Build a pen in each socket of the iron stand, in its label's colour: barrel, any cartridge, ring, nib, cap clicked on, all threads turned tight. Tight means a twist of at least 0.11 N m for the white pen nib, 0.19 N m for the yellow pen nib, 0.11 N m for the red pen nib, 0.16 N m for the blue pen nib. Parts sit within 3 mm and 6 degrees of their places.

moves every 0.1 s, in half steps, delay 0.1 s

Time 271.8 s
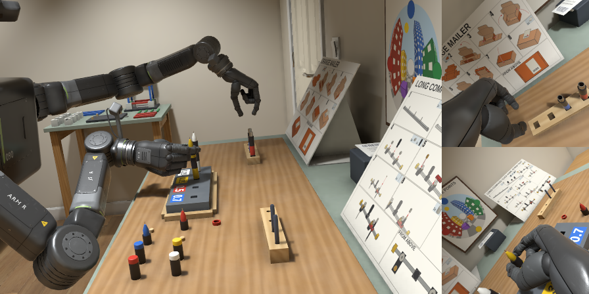C514 R478563507587518546547501412000t517536621i517556623m506545563r490543556l478542551e418591439 L515556587500600500400500500013t515473625i515433625m506457574r490460566l479461560e419527614

R497498497t498492503i497510502m500499507r500498507l500499504
R498498499t499496502i499505501m500500504l500499503
Rt500499501m500501504r500501503l500500502
Rm500500502r500500502
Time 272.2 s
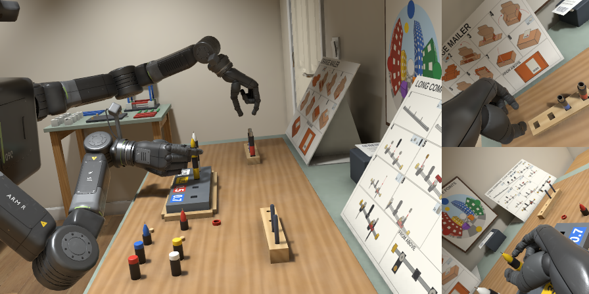C514 R477563507587518546547501412013t515527624i515566625m507544570r490540563l478540556e418591439 L514556587500600500400500500013t515473625i515433625m506457574r490460566l479461560e419527614

Rm500500502r500500502l501500502
R497498497498492499500t500499500i500502500m500500502
R497498495497468500500m500500502r500500502l500500502
R496498492495446503500e494484395
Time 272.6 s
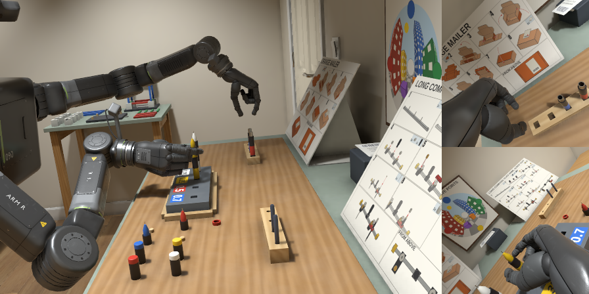C514 R477563507585518550551500414013t515527624i515567625m507544572r490541565l479540558e418591438 L515557587500600500400500500013t515473625i515433625m506457574r490460566l479461560e419527614

R498498490495436503500m500500501l500500501e496468374
R501498496493432502500m500500501e499452373
R503498500495432503500
R506498502493432505500e501424390
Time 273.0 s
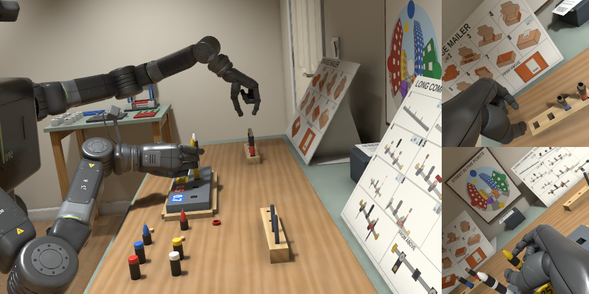C514 R477563508555523581583498444014t515527624i515568625m507544574r490541566l478540559e417586416 L515556587500600500400500500013t515473625i515433625m506457574r490460566l479461560e419528614

R506498502493432505500
R506496499495440503500
R503494497499464502500
hold
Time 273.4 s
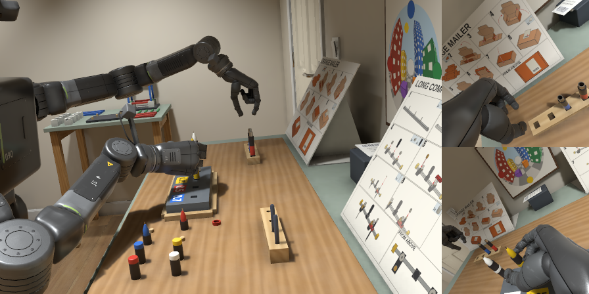C514 R476564509516527595599499484014t515527624i515568625m507544574r490541566l478540559e418570397 L515556587500600500400500500013t515473625i515433625m506457574r490460566l479461560e419527614

hold
Rt500501500
Rt500505500i500497500
hold
Rt500504500i500496500
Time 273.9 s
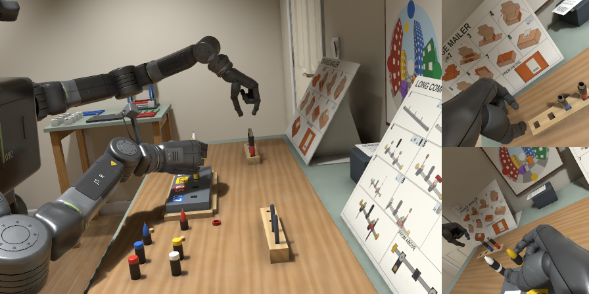C514 R476563509513527595599500486013t515528624i515568625m507544574r490541566l478540559e418568395 L514556587500600500400500500013t515473625i515433625m506457574r490460566l479461560e419527614

Rt500504500i500496500
Rt500504500
Rt500504500i500496500
Rt500504500i501496500
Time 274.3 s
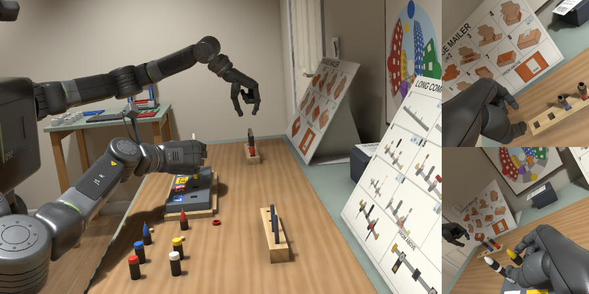C514 R476563509514527595599500486005t515534624i515563625m507544574r490541566l478540559e418568395 L515556587500600500400500500013t515473625i515433625m506457574r490460566l479461560e419527614

Rt500504500i501496500
Rt500504500i501496500
Rt500504500i500496500
Rt500504500i500496500
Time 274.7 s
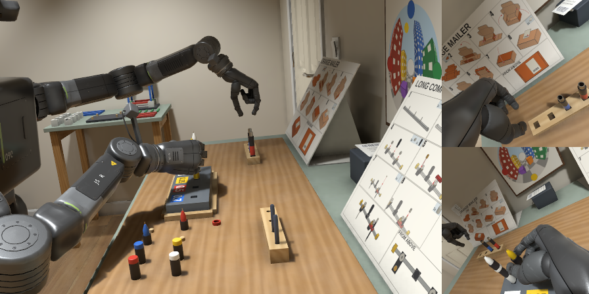C514 R476563509514527595599500486000t515539624i516558626m507544574r490541566l478540559e418568395 L515556587500600500400500500013t515473625i515433625m506457574r490460566l479461560e419527614

Rt500503499i500497499
Rt503526487i505474487m500500498r500500498l501500499
Rt507544470i510457469m500500497r500500497l501500497
Rt509549459i512454458m500500497
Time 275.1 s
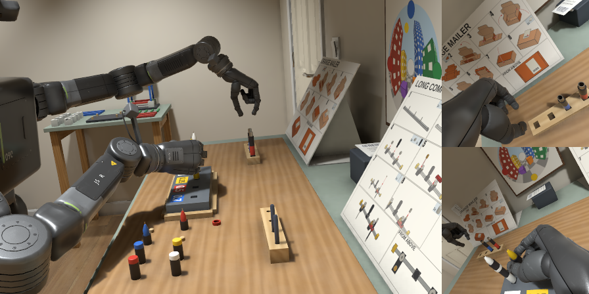C514 R476563509514527595599500486000t516542624i516554625m507544574r490541566l478539559e418568395 L515556587500600500400500500013t515473625i515433625m506457574r490460566l479461560e419527614

Rt509546461i512456461m500500497r500500497l501500498
Rt510544463m500500497r500500497l501500498
Rt511540466m500500497l500500498
Rm500500497r500500497l500500498
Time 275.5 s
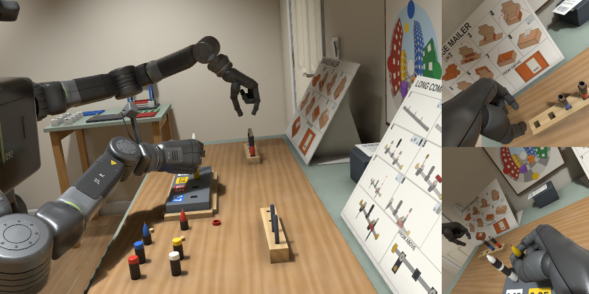C514 R476563510513527595599500487000t513551619i517555623m507544569r490540562l479540556e419568395 L514556588500600500400500500013t515473625i515433625m506457574r490460566l479461560e419527614

Rm500500497l500500498
Rm500500497r500501497l500501498
Ri509458470m499495505
Rm499499510
Rm499502513
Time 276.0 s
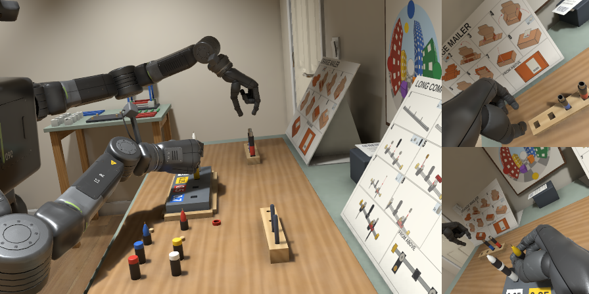C514 R476563510513527596599500487000t512551619i517556624m507543567r490541558l479540553e419568395 L514556587500600500400500500013t515473625i515433625m506457574r490460566l479461560e419527614

Rm500502513
Rm500504513
R503500490t511539467m499507515
Rm499508515
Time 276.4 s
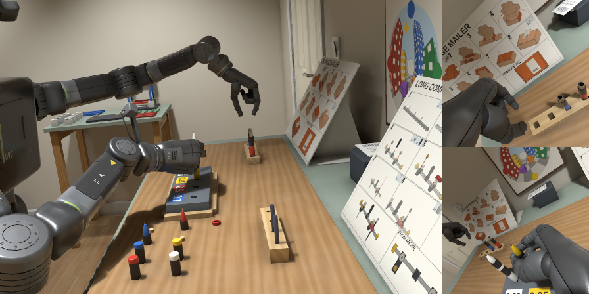C514 R476563510513527595599500487000t513551619i517557624m506541576r490541558l479541552e418568395 L514556587500600500400500500013t515473625i515433625m506457574r490460566l479461560e419527614

Rm499509515
Rm499509515
Rm499509515
Rm499508514
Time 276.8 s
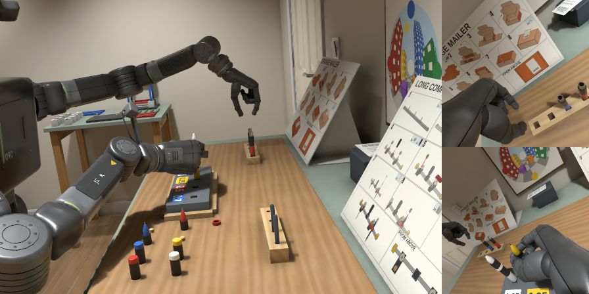C514 R476563509513527595599500486000t515551620i517558624m506544581r490541558l479541552e418568395 L515556587500600500400500500013t515473625i515433625m506457574r490460566l479461560e419527614

Rm501506512
Rm502503511
Rm502501509
R503500497500512500500m502499508
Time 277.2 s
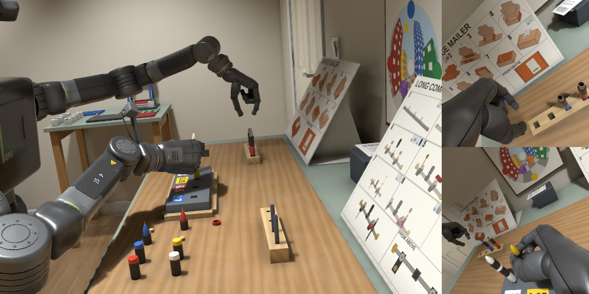C514 R476563509513527595599500486000t515550620i517558624m506545581r490541558l479541552e418568395 L514556587500600500400500500013t515473625i515433625m506457574r490460566l479461560e419527614

R506502499499526502500m501497507e506530531
R506502499500536500500m497497506
R503502500500540500500m497497506
R501500498503542500500i508460471m497498507
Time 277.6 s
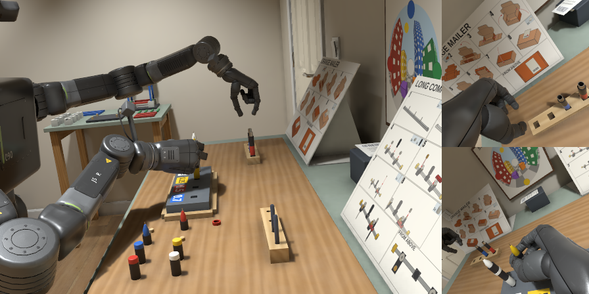C514 R477563509526529592596500473000t517549620i517555623m508542580r490541558l479541552e419572400 L514556587500600500400500500013t515473625i515433625m506457574r490460566l479461560e419528614

R501498498503542500500t506541466m497500509e506542566
R500498497503542500500m497501510
R500498497503542500500i508461472m499503511e511530573
R500498497503544500500m501504512
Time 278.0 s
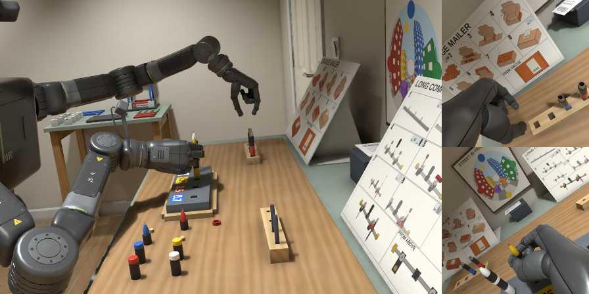C514 R478564509550529581585499448000t518549621i518554623m504541581r490541558l479541552e420581412 L514556587500600500400500500013t515473625i515433625m506457574r490460566l479461560e419527614

R498498496501542498500m502506513
R498498496501542498500m502500509e508516576
R498498496503542500500m502501510
R498498496503542500500m502502510
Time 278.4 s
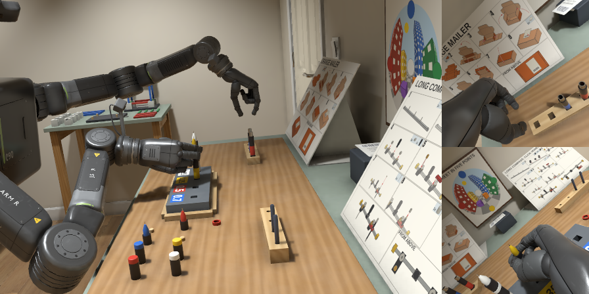C514 R479564509571529564567499426000t518549620i518554622m505541581r490541558l479541552e422585428 L514556588500600500400500500013t515473625i515433625m506457574r490460566l479461560e419528614

R498498496501542498500m501504512
R498498496501532498500m499505513
Rm496506513e493508531
Rm496506513
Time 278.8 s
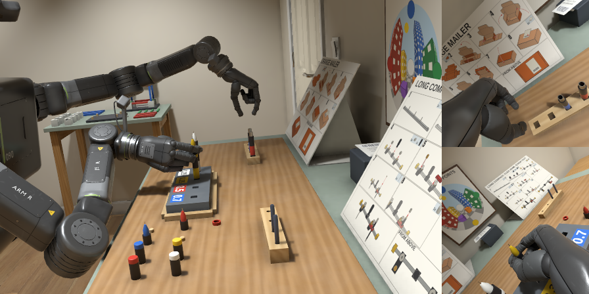C514 R479563509585529544546499411000t518549620i518553622m509542581r490541558l479541552e423586441 L514557587500600500400500500013t515473625i515433625m506457574r490460566l479461560e419527614

hold
hold
Rt503529480i504473485m500501504
Rt501506496i501494498m500501502
Rt500498499i500502501m500501502
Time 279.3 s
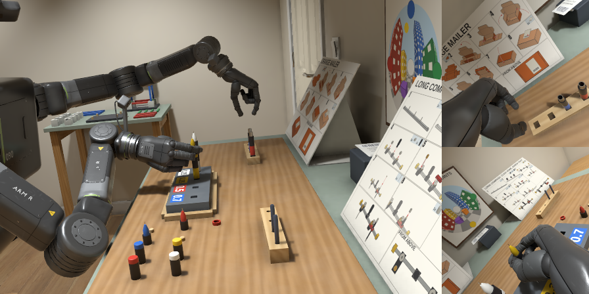C514 R479564509586529543545500410000t518548621i518553622m506543579r490541558l479541552e422587443 L515556587500600500400500500013t515473625i515433625m506457574r490460566l479461560e419527614

Rt500497499i500504501
R498498496t500498499i500504501
Rt500498499i500504500
Rt499490501i499509501m500501499r500500502l500500502
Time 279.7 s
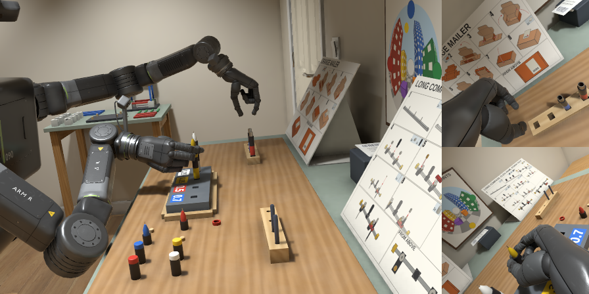C514 R479564508586528542544500410000t518542621i518558624m506543581r490541558l479541552e422587443 L515556587500600500400500500013t515473625i515433625m506457574r490460566l479461560e419527614

Rt498484503i498509502m500500496r500500503l501498503
Rt497485503m500500495r500500504
Rt498492502r500500504l501498503
Ri499501500m501500498l500500502
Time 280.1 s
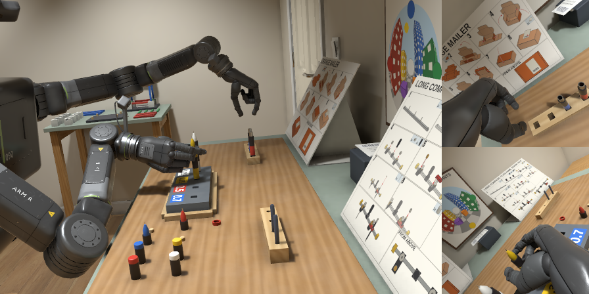C514 R479564508586528542544500410013t516527623i516567626m506544577r490541562l479539555e422587443 L515556587500600500400500500013t515473625i515433625m506457574r490460566l479461560e419527614

Ri499501500m501500498r500500502l500500502
Rr500500502
Rm500500499l500500502
hold
Rr500499501
R498498496500480500500
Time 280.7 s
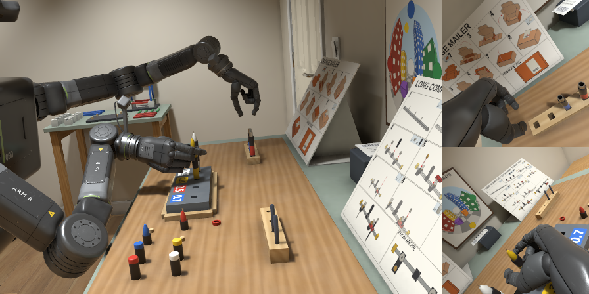C514 R479564508586528542544500410015t515526624i516568626m506544575r490541565l479539559e422587443 L515556587500600500400500500013t515473625i515433625m506457574r490460566l479461560e419527614

R499498494500454500500e494498415
R499498492500436500500
R499496492500432500500e487474369
R497498495500430500500
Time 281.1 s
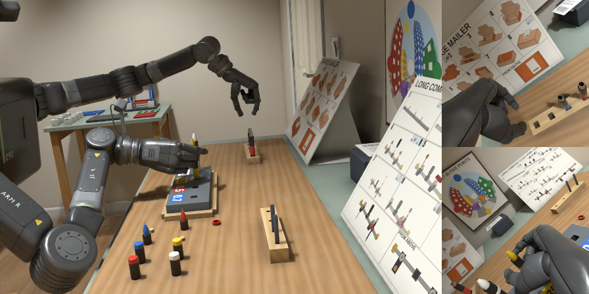C514 R479564509568528567570500429015t515526624i516568626m506544575r490540566l479539559e421587429 L515556587500600500400500500013t515473625i515433625m506457574r490460566l479461560e419527614

R498498496500428500500e486444373
R498498499500428500500
R501498498502430501500e498416401
R501494496503450500500
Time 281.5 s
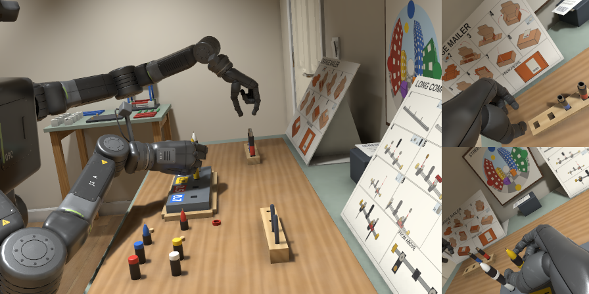C514 R477564510528529591596500470015t515526624i516568626m506544575r490540566l479539559e418577404 L514557587500600500400500500013t515473625i515433625m506457574r490460566l479461560e419528614

R501494493503476500500
hold
hold
hold
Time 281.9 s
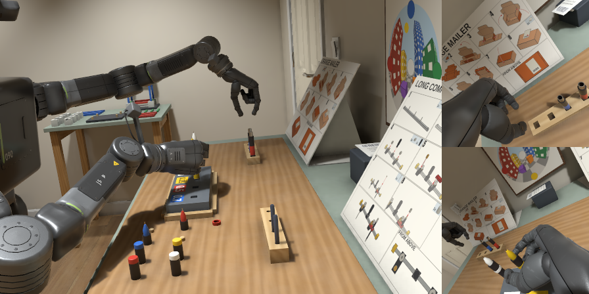C514 R477564509513528595599500487015t515526624i516568626m506544575r490540566l479539559e418568396 L515556587500600500400500500013t515473625i515433625m506457574r490460566l479461560e419527614

hold
hold
R500496497
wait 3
Rt500502501i500497501
Rt500503501
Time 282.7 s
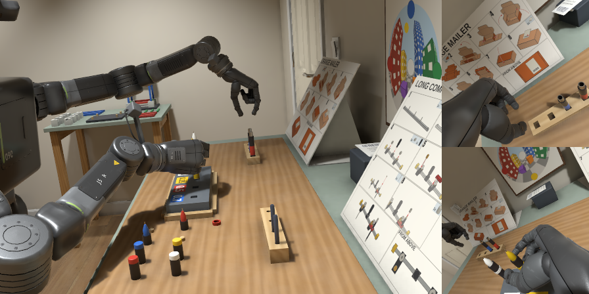C514 R477563509513528595599500486015t515526624i516568626m506544575r490540566l479539559e419568395 L515556587500600500400500500013t515473625i515433625m506457574r490460566l479461560e419527614

Rt500504500i500495500
Rt500505500i501492500
Rt500505500
Ri501493500
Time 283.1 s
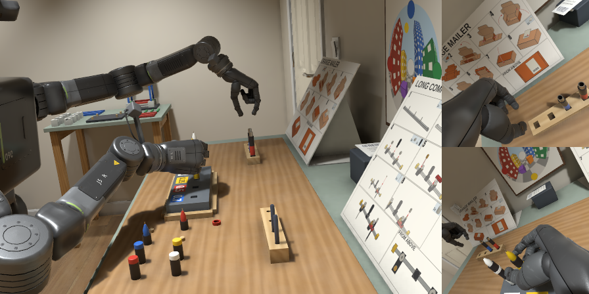C514 R477563509513528595599500486008t515530624i516563626m506544574r490540566l479539559e419568395 L515556587500600500400500500013t515473625i515433625m506457574r490460566l479461560e419527614

Rt499505500i500492499
Rt499505500i500493499
Rt500505500
Rt501505498i501494498
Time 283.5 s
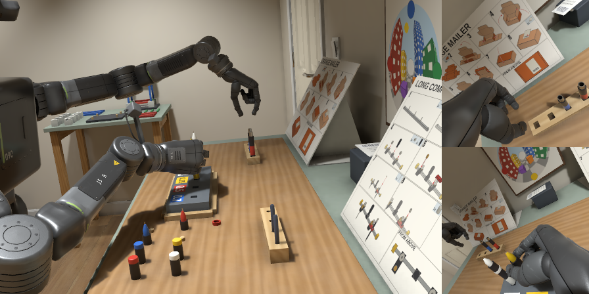C514 R477563509513528595599500486000t515535625i516554626m506544574r490540566l479539559e419568395 L515556587500600500400500500013t515473625i515433625m506457574r490460566l479461560e419527614

Rt504528487i506471485m500500498r500501498l500501499
Rt507546471i511454466m500500497r500500497l501500497
Rt509551460i513452455m500500497l501501497
Rt509549461i512454457m500500497r500500497
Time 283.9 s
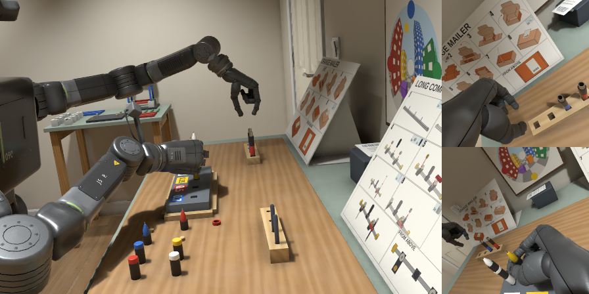C514 R477563509513528595599500487000t515539623i517548624m506544573r490541564l479539558e419568395 L515556587500600500400500500013t515473625i515433625m506457574r490460566l479461560e419527614

Rt510547463m500500497r500500497l500500498
Rt510544465i513451455m500500497l500500498
Rt510543466m500500497r500500497l500500498
Ri512453461m500496500l500501498
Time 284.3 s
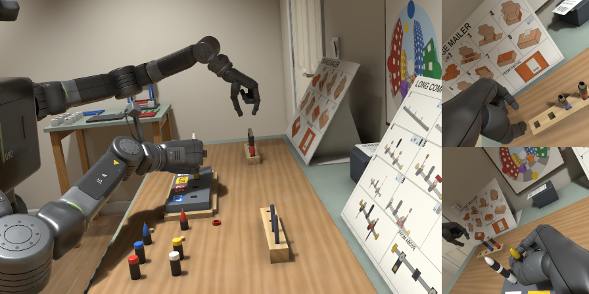C514 R477563510513528595599500487000t514545620i517552625m506544568r491540561l479539554e419568396 L514556587500600500400500500013t515473625i515433625m506457574r490460566l479461560e419527614

Ri507465477m499498508
Rm499502512
Rm499502513
Rm500504513
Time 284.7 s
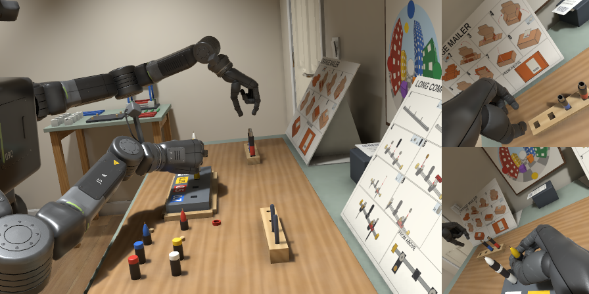C514 R477563510513528595599500487000t515547620i517554625m506542575r491540559l479540553e419568396 L514556587500600500400500500013t515473625i515433625m506457574r490460566l479461560e419527614

Rm500507515
Rm500508515
Rt509540467m499508515
Rm498509515
Rm498509516
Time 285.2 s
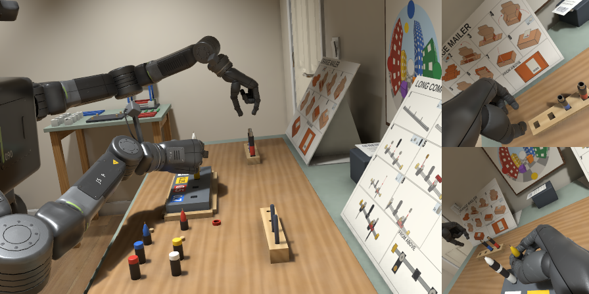C514 R477563509513528595599500486000t515548620i517556625m507541578r491540559l479540553e419568396 L514556587500600500400500500013t515473625i515433625m506457574r490460566l479461560e419527614

hold
hold
R503500497501514498500
R501500498501530498500
R500500497501540498500
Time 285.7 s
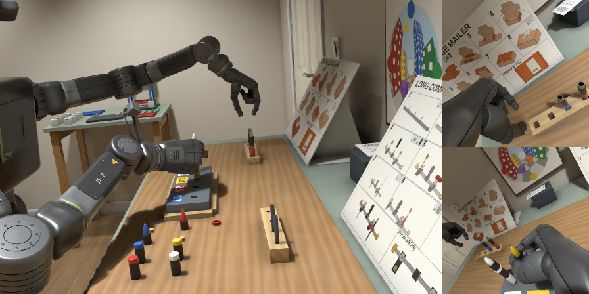C514 R477563509516528595599500483000t515548620i517556625m507541579r491540559l479540553e419570397 L514556587500600500400500500013t515473625i515433625m506457574r490460566l479461560e419527614

R500500497501540498500m499501510e502548555
R500500497501540498500m498502511
R500500497501542498500m498503511
R498500496501542498500m499505513
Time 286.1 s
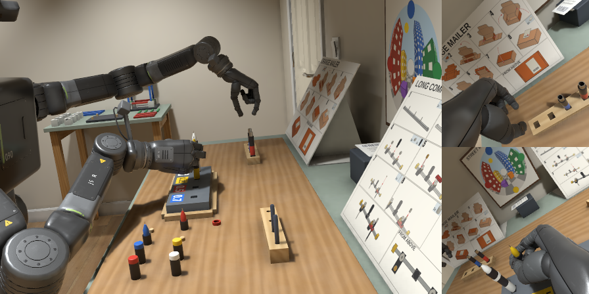C514 R478563510541529587591500458000t516547620i517555625m506541580r491540559l479540553e419579408 L515557587500600500400500500013t515473625i515433625m506457574r490460566l479461560e419528614

R498500496501542498500m500506513e508530573
R500498497503542500500m501506513
R500498497503542500500m501506513
R500500497501542498500
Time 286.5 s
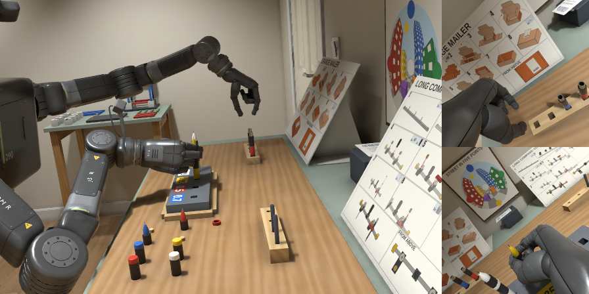C514 R478563509563529572575500434000t516547620i517556625m505543582r491540559l479540553e420586422 L514556587500600500400500500013t515473625i515433625m506457574r490460566l479461560e419528614

R498500496501542498500e507508575
R498500496501542498500
R498498496501540498500
R499498494501528498500
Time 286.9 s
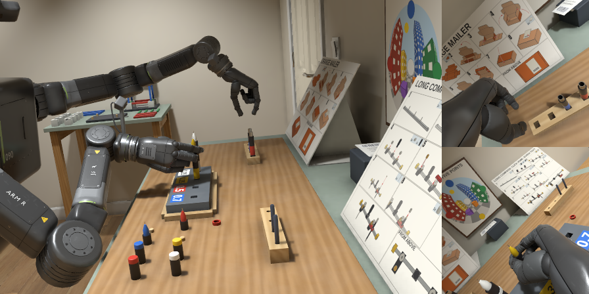C514 R479563509580529552555500416000t516547620i517556625m507544583r491540559l479540553e421588437 L514556587500600500400500500013t515473625i515433625m506457574r490460566l479461560e419527614

hold
hold
Rt505533477i505470484m499498504
Rt501511494i501490497m499500502
